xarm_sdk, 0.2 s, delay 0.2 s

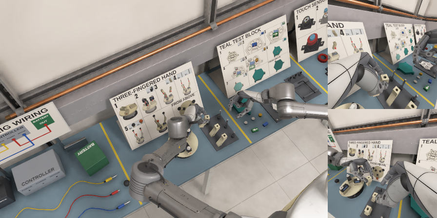R 557 -182 193, 1 64 -77, 100 -2 0, 17, tips 15 27 134, 16 74 135, 7 47 80, -11 43 71. L 630 -84 139, -33 -54 -77, -85 53 -1, 4, tips 16 -37 133, 17 -66 135, 7 -48 68, -11 -47 60. Camera 130 446 1407, 44 -27 -85, -59 -81 -5
right.set_servo_cartesian([557.2, -181.6, 193.4, -179.7, -40.0, 88.9])
right.set_gripper_position(139)
right.move_thumb(14.7, 27.2, 134.1)
right.move_index(16.1, 74.1, 135.0)
right.move_middle(7.1, 46.7, 80.2)
right.move_ring(-10.7, 43.4, 71.2)
left.set_servo_cartesian([630.2, -84.1, 139.1, -179.3, -39.7, -122.5])
left.set_gripper_position(31)
left.move_thumb(16.4, -37.2, 133.3)
left.move_index(17.4, -66.3, 135.3)
left.move_middle(7.1, -48.2, 67.8)
left.move_ring(-10.7, -46.7, 60.4)

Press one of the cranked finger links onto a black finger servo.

right.set_servo_cartesian([557.4, -181.8, 193.3, -179.7, -40.0, 89.0])
right.set_gripper_position(140)
right.move_thumb(14.3, 27.3, 134.1)
right.move_index(16.4, 73.9, 134.7)
right.move_middle(7.1, 46.8, 80.5)
right.move_ring(-10.6, 43.4, 71.3)
left.set_servo_cartesian([611.4, -43.7, 164.6, -179.9, -40.3, -140.9])
left.set_gripper_position(0)
left.move_thumb(22.2, -77.9, 110.7)
left.move_index(25.7, -23.4, 109.7)
left.move_middle(7.1, -48.2, 67.4)
left.move_ring(-10.7, -47.0, 60.3)
